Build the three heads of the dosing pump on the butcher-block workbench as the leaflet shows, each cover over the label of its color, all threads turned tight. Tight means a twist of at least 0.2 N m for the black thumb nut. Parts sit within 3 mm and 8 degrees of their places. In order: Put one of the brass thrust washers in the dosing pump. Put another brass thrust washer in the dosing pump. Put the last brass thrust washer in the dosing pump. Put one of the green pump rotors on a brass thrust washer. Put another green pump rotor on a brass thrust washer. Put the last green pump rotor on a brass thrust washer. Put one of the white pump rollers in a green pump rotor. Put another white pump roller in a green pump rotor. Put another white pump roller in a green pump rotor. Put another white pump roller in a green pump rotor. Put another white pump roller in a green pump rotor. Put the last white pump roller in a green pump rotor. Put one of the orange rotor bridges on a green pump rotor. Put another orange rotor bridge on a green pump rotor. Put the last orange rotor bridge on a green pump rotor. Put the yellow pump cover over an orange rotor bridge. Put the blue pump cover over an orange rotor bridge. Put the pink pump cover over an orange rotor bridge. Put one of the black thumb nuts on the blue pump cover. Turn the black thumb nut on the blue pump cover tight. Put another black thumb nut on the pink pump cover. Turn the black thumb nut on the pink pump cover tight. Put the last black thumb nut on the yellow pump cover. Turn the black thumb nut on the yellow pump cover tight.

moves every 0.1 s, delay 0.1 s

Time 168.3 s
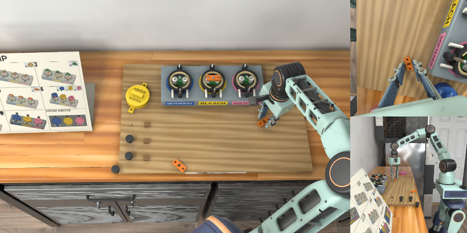C565 R580795383497600499452499588029e595692304

R500503500
hold
hold
R500500500500500499480
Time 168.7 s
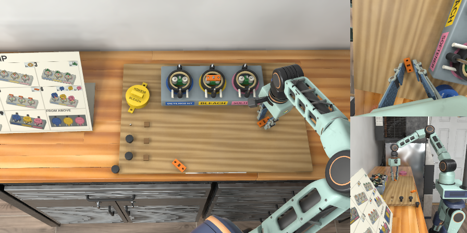C565 R580797383497600500452499588029e596692304

hold
hold
R500498500
R500491502
